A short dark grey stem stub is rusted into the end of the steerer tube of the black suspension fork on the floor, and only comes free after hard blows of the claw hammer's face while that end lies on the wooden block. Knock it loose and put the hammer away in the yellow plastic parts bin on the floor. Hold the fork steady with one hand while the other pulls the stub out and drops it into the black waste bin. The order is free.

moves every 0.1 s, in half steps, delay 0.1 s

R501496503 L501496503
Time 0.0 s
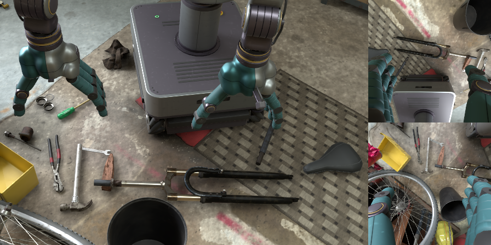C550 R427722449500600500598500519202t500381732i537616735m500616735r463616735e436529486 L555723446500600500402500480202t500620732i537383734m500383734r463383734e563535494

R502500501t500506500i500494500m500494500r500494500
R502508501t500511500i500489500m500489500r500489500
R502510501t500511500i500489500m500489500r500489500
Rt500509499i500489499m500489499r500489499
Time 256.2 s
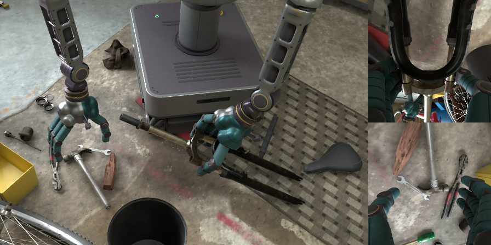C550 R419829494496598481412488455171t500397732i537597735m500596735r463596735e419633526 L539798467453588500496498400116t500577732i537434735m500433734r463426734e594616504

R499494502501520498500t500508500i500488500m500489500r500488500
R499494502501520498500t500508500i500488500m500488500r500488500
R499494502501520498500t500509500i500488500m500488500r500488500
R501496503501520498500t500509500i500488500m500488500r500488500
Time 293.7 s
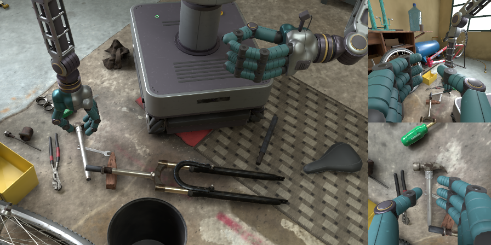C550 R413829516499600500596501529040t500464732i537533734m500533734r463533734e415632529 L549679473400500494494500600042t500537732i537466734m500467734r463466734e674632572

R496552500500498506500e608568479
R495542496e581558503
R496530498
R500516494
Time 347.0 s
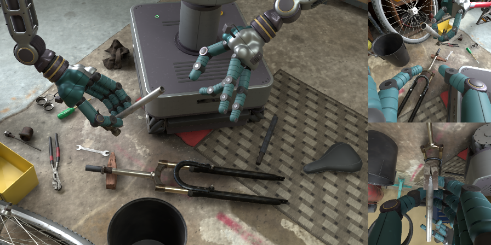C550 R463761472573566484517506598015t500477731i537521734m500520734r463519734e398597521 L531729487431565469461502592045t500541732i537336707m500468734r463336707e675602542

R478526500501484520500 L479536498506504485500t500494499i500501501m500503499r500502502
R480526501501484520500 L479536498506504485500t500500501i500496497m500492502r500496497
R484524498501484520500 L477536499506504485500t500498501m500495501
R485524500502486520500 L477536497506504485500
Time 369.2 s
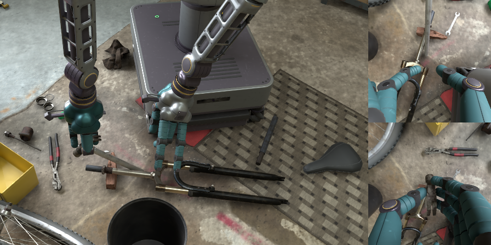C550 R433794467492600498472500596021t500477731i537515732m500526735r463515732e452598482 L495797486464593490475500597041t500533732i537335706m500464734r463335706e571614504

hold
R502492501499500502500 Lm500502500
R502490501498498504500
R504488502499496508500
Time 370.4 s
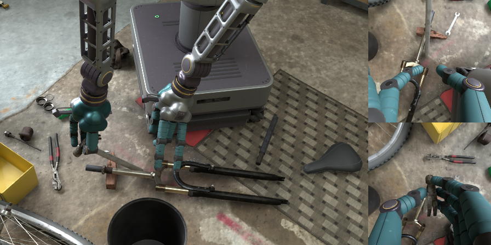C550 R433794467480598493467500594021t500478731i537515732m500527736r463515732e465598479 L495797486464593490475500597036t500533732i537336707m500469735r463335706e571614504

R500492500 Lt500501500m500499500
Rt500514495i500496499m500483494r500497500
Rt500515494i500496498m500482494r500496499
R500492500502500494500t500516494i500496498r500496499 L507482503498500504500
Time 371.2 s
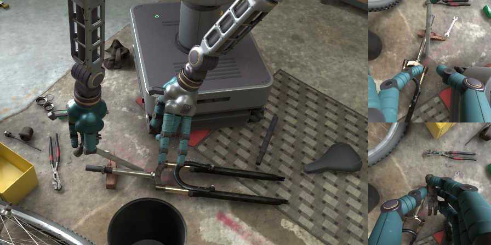C550 R433794467489599498467498594020t500479731i537511731m500528736r463511731e459597480 L498788487460591488473501596038t500534732i537336707m500468735r463335706e583612502

R492488499508500471500m500478492r500498500 L536412519496496520500
R492484499508500471500 L533420515497496518500
R493482497508500471500 L527430513498496516500
R494470500507502473500 L520442510500498515500
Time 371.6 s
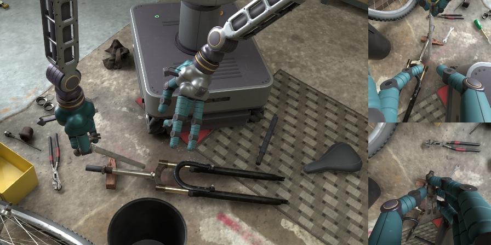C550 R433793467508600505467498594020t500479731i537511731m500527736r463512732e442598486 L504771490451586483469502595038t500534732i537336707m500468735r463335706e612608503

R496458500505502478500 L516454509499498513500
R498452499502500484500 L511470505
R500456500503500488500 L504486506
R501472503502500490500
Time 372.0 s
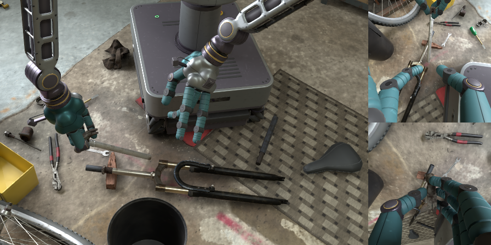C550 R432786466521598508467499594020t500479731i537511731m500527736r463512732e432596491 L507763492447582481468501595038t500534732i537336707m500468735r463335706e626607507

hold
hold
R502492501
hold
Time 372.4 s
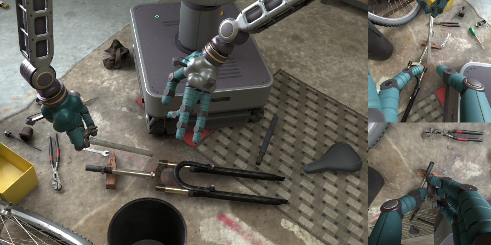C550 R433784466523597509467499594020t500479731i537511731m500527736r463512732e430594491 L507764492446582481468500595038t500534732i537336707m500468735r463335706e627607508

R502490501501500498500 L501500498
R504486500502500494500 L497512497502502496500
R506480500503500488500 L494528493504504491500
R508472501505500483500 L487542490503504486500
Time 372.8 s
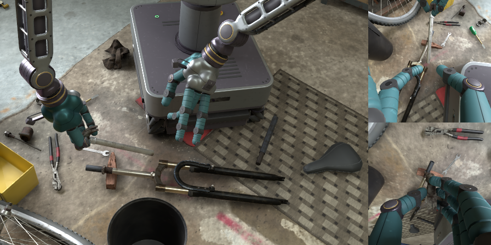C550 R433783466525596510467499594020t500479731i537511731m500527736r463512732e430594492 L507766491447583482469500595038t500534732i537336707m500468735r463335706e625607507

R509470504506500481500 L486548486504504484500
R510470502506500481500 L488548487505506483500
R509472504506500481500e480524522 L491544485503506482500
R508476501504500484500e480522522 L489538489502504484500
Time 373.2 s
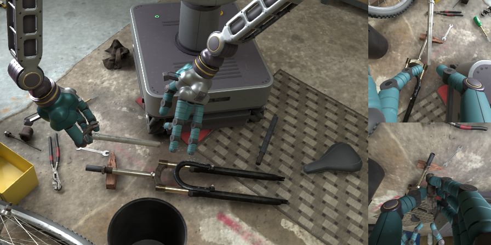C550 R436778467536592513467500594020t500479731i537511731m500527736r463512732e426595494 L504777489455588488472499596038t500534732i537336707m500468735r463335706e607606501

R508478501503500486500m500477491r500497498e486520518 L493532491502502486500
R506482500502500490500 L492524493501502487500
R504486502501500492500 L495518496500504489500
R501490503500500494500 L497508497
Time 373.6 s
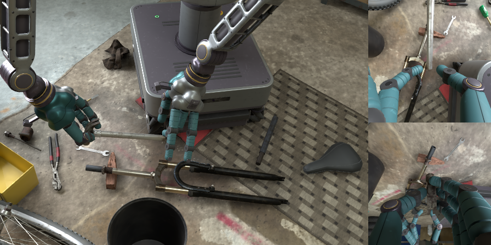C550 R437776467543589515466500594020t500479731i537511731m500527736r463511732e423597497 L503784487462592490474499597038t500534732i537336707m500468735r463335706e588604498

hold
R500492500 L501496503
hold
hold
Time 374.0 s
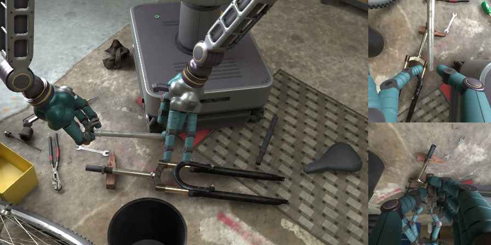C550 R437775467544588515466501594020t500479731i537511731m500527736r463511731e422598498 L503785487464593491475500597038t500534732i537336707m500468735r463335706e583603498

Ri500501501r500498499 L497512501
L491532501
L486546503
L484546498
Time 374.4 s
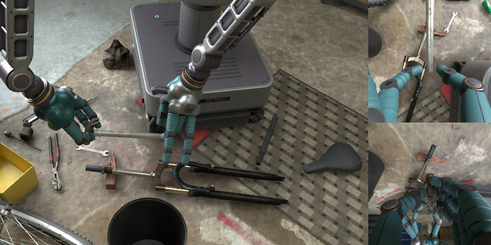C550 R437775467544589515466501594020t500479731i537511731m500527736r463511731e422598498 L501789487464593491475499597038t500534732i537336707m500468735r463335706e581606499

L484540498
L486530497
L492516499
hold
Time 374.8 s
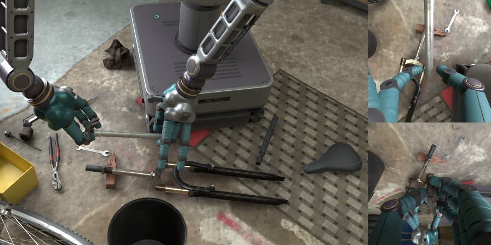C550 R437775467544589515466501594020t500479731i537511731m500527736r463511731e422598497 L498798486464593492475499597038t500534732i537336707m500468735r463335706e575615503

hold
L502496501t500499500m500501500
Lt500495500m500505500
hold
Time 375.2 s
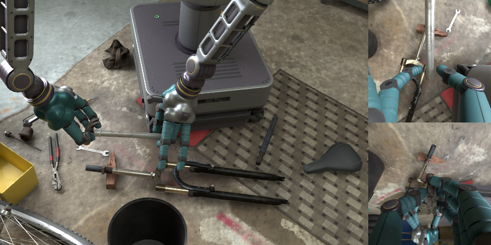C550 R437775467544588515466501594020t500479731i537511731m500527736r463511731e423598497 L498798486464593491475500597038t500534732i537336707m500468735r463335706e575615504

Lt500495500m500505500
Lt500495500m500505500
Lt500495500m500505500
Lt500495500m500505500
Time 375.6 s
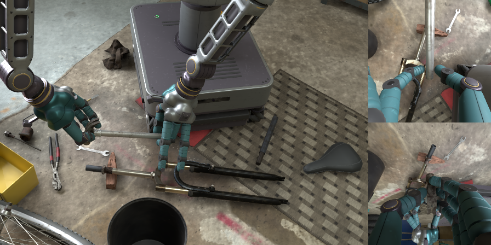C550 R437775467544588515466501594020t500479731i537511731m500527736r463511731e422598498 L498798486464593491475500597025t500528732i537336707m500475735r463335706e575616504

Lt500495500m500505500
Lt500495500m500505500
Lt500496498i500501501m500508497r500502502
Ri500502501m500476490 Lt500489495i500505505m500518492r500510508
Lt500483492i500511509m500528487r500510508
Lt500482492i500512509m500528487r500510508
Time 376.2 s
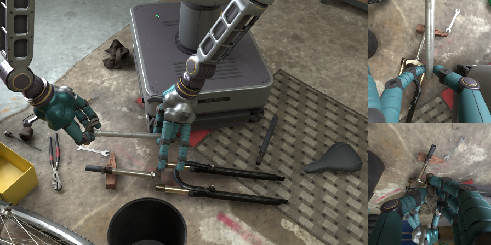C550 R437775467544588515466501594020t500479731i537511731m500527736r463511731e422598498 L498798486464593491475500597017t500524732i537337708m500479735r463338708e575616504

Lt500482493i500510508r500510508
Li500510507m500528488r500510507
Li500511507r500511507
Li500511507r500511507
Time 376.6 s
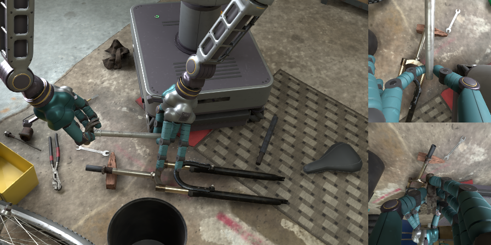C550 R437775467544588515466501594020t500479731i537511731m500527736r463511731e422598498 L498798486464593491475500597015t500523731i537350718m500480734r463351719e575616504

Li500511507r500511506
R500494500 Li500511506r500511506
R496504498 Li500510505r500511506
R493516497502498496500 L500496500500498500500r500511505
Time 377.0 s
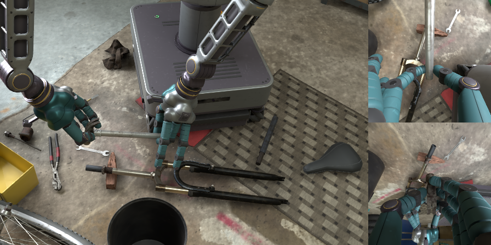C550 R437775467544588515466501594020t500479731i537511731m500527736r463511731e423598498 L498798486464593491475500597015t500523731i537364727m500480734r463365727e575616504

R488528497502498494500i500499500m500476491r500499500 Li500507503r500508504
R489536495500498494500 L499498502500496500500
R489538495500498496500
R493534497499498497500
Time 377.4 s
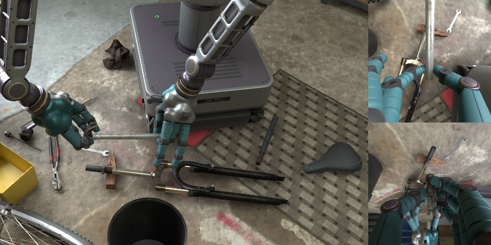C550 R435781466547586517465500594020t500479731i537511732m500527736r463510731e426611502 L498798486464593490473500596015t500523731i537373731m500480734r463375732e575616504

R496522498498500499500 L503494499
R498510499
R498500499
hold
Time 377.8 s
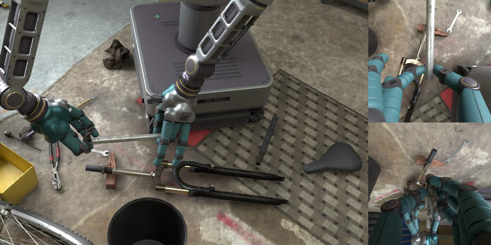C550 R435787465549585518464501593020t500479731i537510731m500527736r463510731e430625508 L498798486464593490473500596015t500523731i537375732m500480734r463376732e575616504

hold
hold
hold
R501496503t500509497m500484495
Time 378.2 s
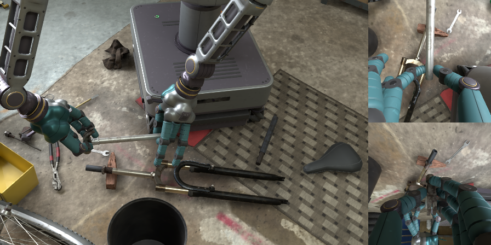C550 R434787465549585517465501594020t500479731i537510731m500527736r463510731e430625508 L498798486464593490473500596015t500523731i537375732m500480734r463376732e574616504

Rt500502499m500496499
R501496503499500502500t500499500i500501500m500501500r500501500
Rt500499500i500502500m500501500r500502500 L500496500499498502500
Rt500498500i500503500m500501499r500503500
